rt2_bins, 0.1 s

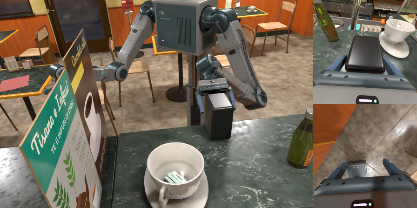R 725 -239 1084, 0 0 -100, 0 -100 0, 110. L 484 451 1215, 61 62 -49, 71 -70 0, 110. Camera 1196 816 1753, -61 -58 -54, -65 75 -8

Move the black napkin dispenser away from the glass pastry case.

0 128 128 128 128 128 128 0 128 128 133 129 127 128 0
